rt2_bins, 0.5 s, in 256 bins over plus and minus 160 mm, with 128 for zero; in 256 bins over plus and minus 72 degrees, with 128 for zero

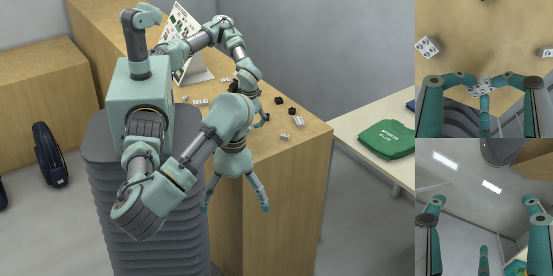R 278 -442 1291, 0 0 -100, 89 46 0, 142, tips 0 -82 147, 71 41 147, -71 41 147. L 378 236 999, 1 0 -100, 100 1 1, 32, tips 0 23 131, 22 -11 132, -22 -11 132. Base. Camera 240 -1233 2048, -2 80 -59, 100 -2 -5

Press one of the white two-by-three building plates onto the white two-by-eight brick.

0 128 129 128 128 128 128 0 128 128 128 128 128 128 128 128 128 136 219 147 128 128 89 224 128 126 127 125 129 126 131 129 126 128 128 128
